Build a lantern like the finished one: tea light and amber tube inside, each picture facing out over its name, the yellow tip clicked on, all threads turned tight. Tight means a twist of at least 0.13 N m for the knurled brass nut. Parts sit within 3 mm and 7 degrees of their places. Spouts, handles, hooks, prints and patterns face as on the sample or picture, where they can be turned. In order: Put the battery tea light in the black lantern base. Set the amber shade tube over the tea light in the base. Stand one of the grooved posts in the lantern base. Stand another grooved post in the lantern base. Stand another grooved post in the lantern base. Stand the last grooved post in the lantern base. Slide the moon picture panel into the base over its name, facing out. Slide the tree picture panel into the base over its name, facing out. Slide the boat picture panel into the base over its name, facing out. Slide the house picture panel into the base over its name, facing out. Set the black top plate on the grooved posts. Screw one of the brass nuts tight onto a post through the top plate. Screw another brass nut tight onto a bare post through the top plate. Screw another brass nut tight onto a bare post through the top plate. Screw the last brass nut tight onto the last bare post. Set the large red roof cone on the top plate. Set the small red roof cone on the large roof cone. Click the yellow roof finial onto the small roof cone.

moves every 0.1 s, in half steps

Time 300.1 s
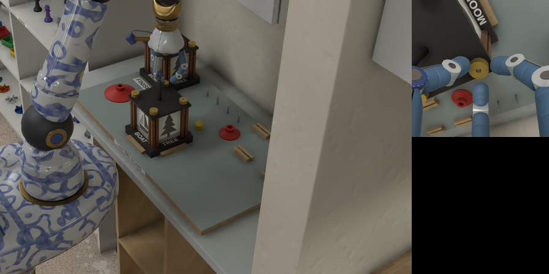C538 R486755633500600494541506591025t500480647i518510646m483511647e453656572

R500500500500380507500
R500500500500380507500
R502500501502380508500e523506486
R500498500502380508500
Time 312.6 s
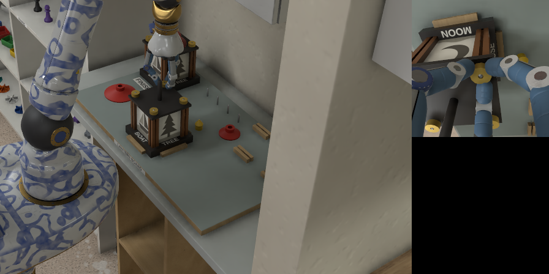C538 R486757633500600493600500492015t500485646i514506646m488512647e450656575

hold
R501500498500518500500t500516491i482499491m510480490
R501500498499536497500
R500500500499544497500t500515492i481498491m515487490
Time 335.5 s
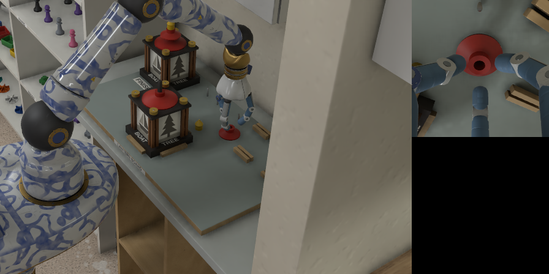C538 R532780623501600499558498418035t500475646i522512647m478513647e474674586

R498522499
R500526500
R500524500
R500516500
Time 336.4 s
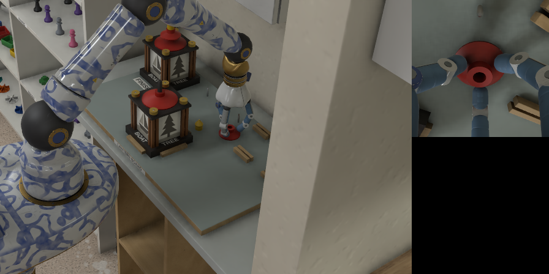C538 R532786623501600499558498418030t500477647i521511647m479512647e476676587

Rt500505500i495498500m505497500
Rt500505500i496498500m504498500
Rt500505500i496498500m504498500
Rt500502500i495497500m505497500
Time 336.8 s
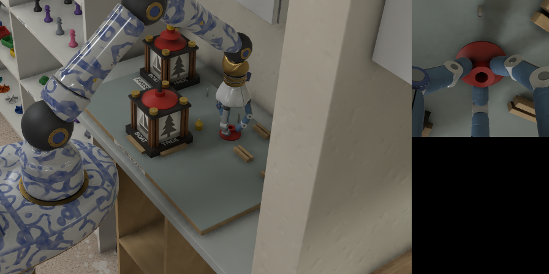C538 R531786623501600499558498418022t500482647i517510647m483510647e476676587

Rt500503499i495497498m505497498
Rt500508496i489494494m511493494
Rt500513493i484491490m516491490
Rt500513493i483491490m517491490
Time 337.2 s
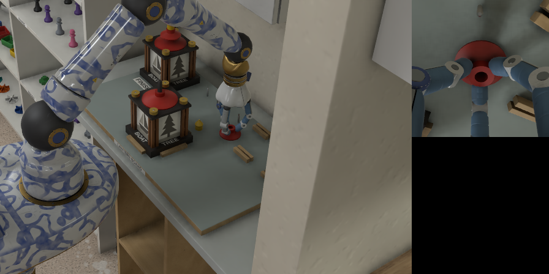C538 R532786623502600499558498418019t500483646i516509647m484508646e476676587

R500498500m516492491
R500492500i484491491
R496476495
R490452486t500511495
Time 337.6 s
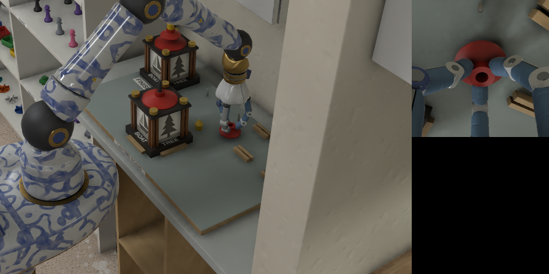C538 R531782623501600499558498418019t500483646i516509647m484508646e475675586

R478428471
R464410457499498502500
R447400449499496502500
R436398448499496502500
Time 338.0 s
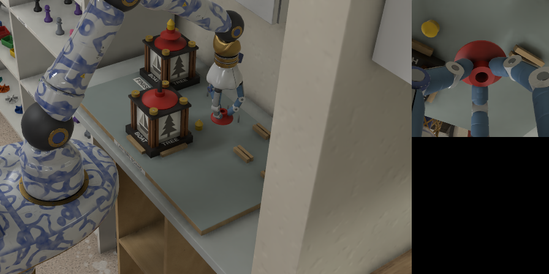C538 R523764614501600499559499419019t500483646i516509647m484508646e464663578

R426400456499496502500
R418402468499496502500
R411406482499494502500
R405410495
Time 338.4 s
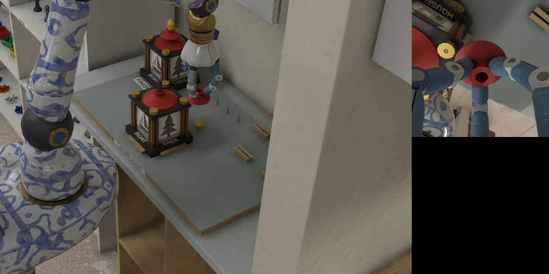C538 R508746608502600500561499421019t500483646i516509646m484508646e445652565

R403422513499496502500
R404436530
R416462541498498503500i484490490m516493491
R435496541
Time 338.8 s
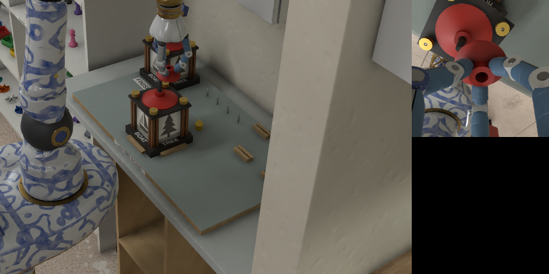C538 R489733613502600500563499422019t500483646i516509646m485508646e433649558

R459518530
R480524516
R495518504502500501500
R500510500
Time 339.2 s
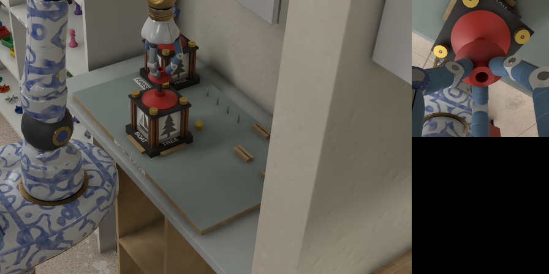C538 R484737617500600499563499422019t500483646i516509646m485509646e433649559

hold
hold
hold
R500502500499500497500
R499506502497500493500
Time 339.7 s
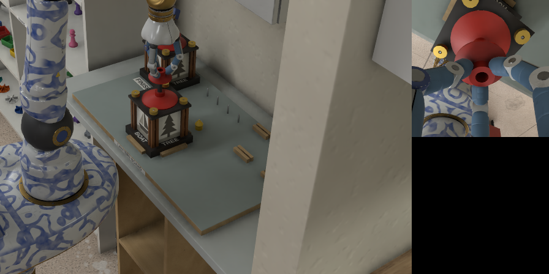C538 R484738617501600500563499422019t500483646i516509646m485509646e433649558

R496508502
R499510502498498496500
R500510500
R500510500
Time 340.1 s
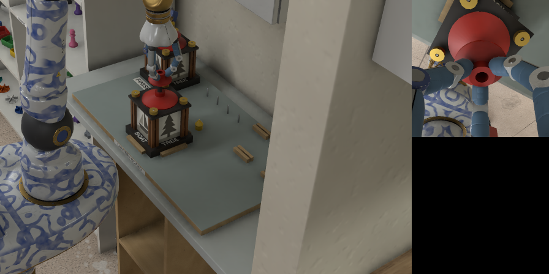C538 R483740617504600498563496423019t500483646i516509646m485509646e433649559

R500510500
R500510500
hold
R498502499
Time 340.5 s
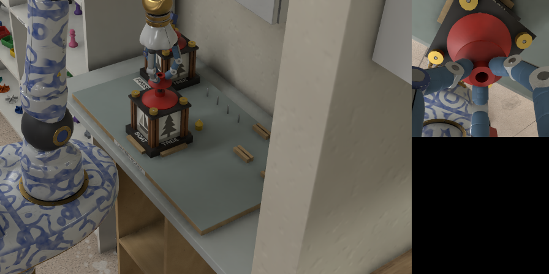C538 R483742617504600498563496423019t500483646i516509646m485509646e433649559

hold
R500500500
hold
R500504500m516494492
R500514500
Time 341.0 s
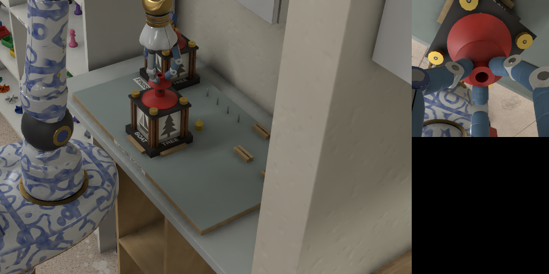C538 R483742617504600498563496423019t500483646i516509646m485509646e433649559

R500522500
R500524500
R500522500
R500518500
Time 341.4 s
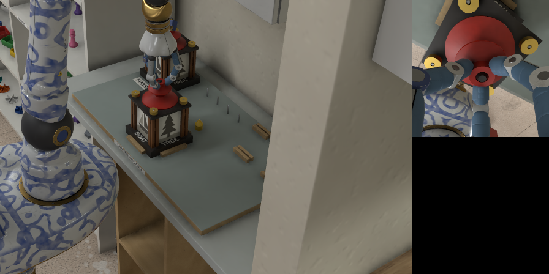C538 R483746617504600498563496423019t500483646i517509646m485509646e434650561

R500512500
hold
hold
hold
Rt500505498i491495496m508496497
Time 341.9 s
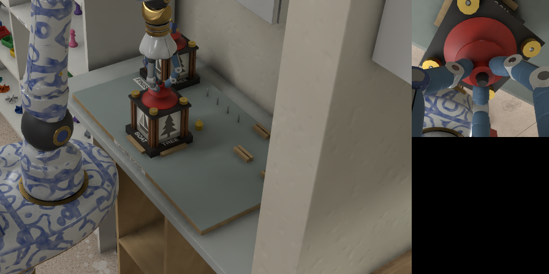C538 R483748617504600498563496423019t500483646i517509646m485509646e435650561

Rt500501500i499500500m501500500
Rt500499500i501500500m499500500
Rt500498500i501501500m499501500
Rt500498499i501501499m498501499
Rt500497500i502501500m498501500
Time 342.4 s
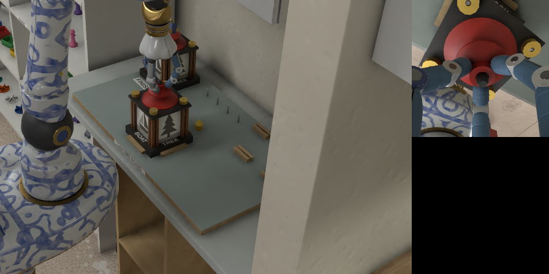C538 R483748617504600498563496423024t500481646i519510646m483510646e435650561

Rt500495500i505503500m494503500
Ri503502500m495502500
Rt500496500
hold
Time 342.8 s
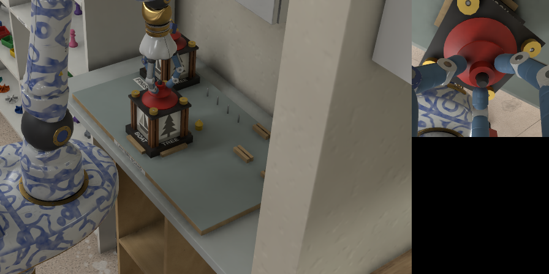C538 R483748617504600498563496423033t500475646i522512646m478512646e435650561

R501490498
R501476498
R509466504500498500500
R528464511500494500500
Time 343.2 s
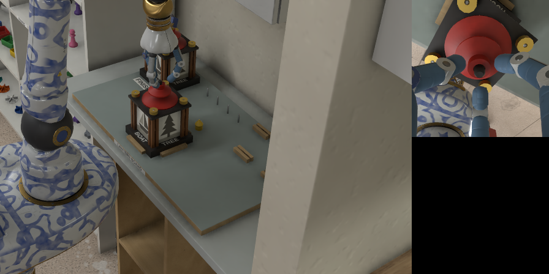C538 R484743617504600498564496423034t500475646i522512646m478513646e434650560

R557478523499484502500
R583506533501474503500
R595544538501468503500
R591576536501462503500e591538558
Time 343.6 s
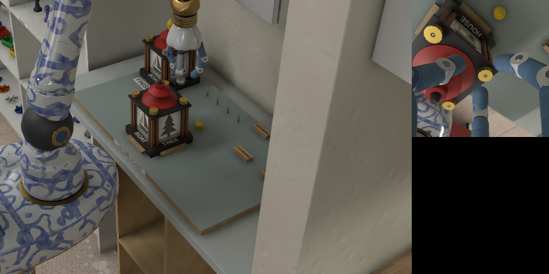C538 R501747624502600498578497437034t500475646i522512646m478513646e445653569

R572598528501462503500
R550612518503468502500
R527610510504478501500
R511596505503490499500
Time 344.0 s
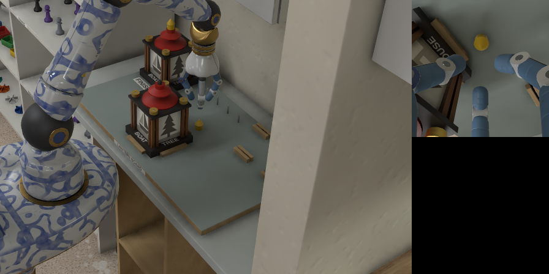C538 R510769628500600499589499454034t500475646i522512646m478513646e461662579

R502572501501496498500
R498548499
R498526499
hold
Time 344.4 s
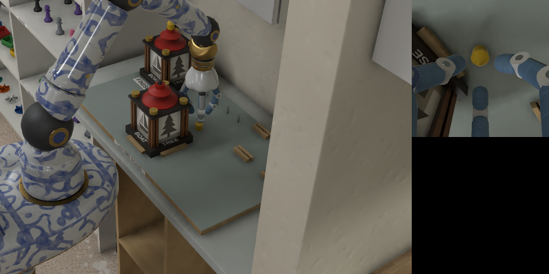C538 R510778628501600499589499455034t500475646i522512646m478513646e465665582

hold
hold
R500508500i499500500
R500520500t500504499i494497498m505497498
R500536500t500501500i498499500m501500500
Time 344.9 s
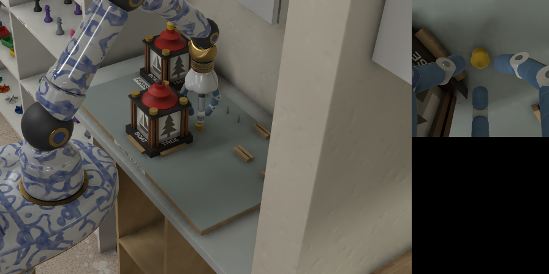C538 R510779628501600499589499455034t500475646i522512646m478513646e465666583

R500542500t500502500i497498499m503498500
R500536500t500506498i492496497m508495497
R500524500t500501500i499500500m501500500
R500512500t500499501i503502501m498501501
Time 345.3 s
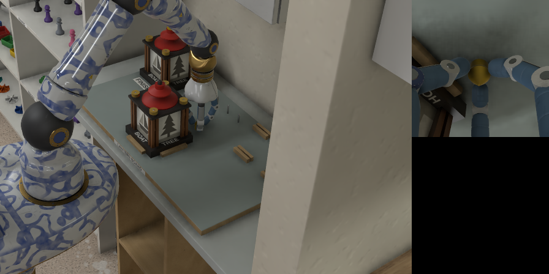C538 R510787628501600499589499455022t500480645i516509644m484509644e468669585

Rt500496502m495503503
Rt500498501
Rm499501501
Rt500503500i499499501m503498500
Rt500505500i497498501m505497500
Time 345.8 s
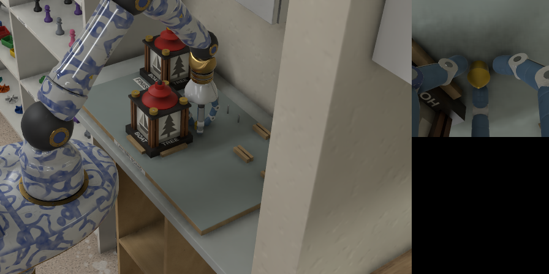C538 R510788628501600499589499455030t500477647i520512646m480512647e468669586

Rt500505500
Rt500505500i495497500m505497500
Rt500505500i495497500m505497500
Rt500505500i495497500m505497500
